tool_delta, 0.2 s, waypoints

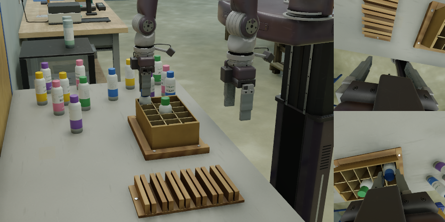R -75 490 1417, -1 100 -1, -25 1 97, 35. L 184 428 1088, -1 100 0, -26 0 97, 94. Base. Camera 625, 0 37 93, 100 0 0

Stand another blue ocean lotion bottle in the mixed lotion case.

R497505478 B500500500
